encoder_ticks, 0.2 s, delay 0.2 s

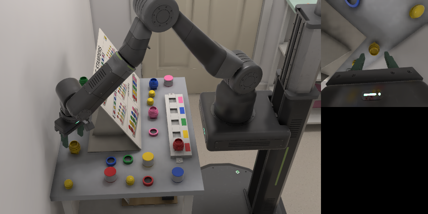R joints -21 53 77 -12 46 69, 643 121 70, 13 -11 -99, 64 77 0, 58. Torso joints 469. Base. Camera 385 1047 1013, -4 -75 -66, -100 5 0
1808,2650,2919,1913,2574,2832,58,469,0,0,2048

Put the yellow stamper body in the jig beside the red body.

1809,2669,2922,1909,2553,2832,58,469,0,0,2048
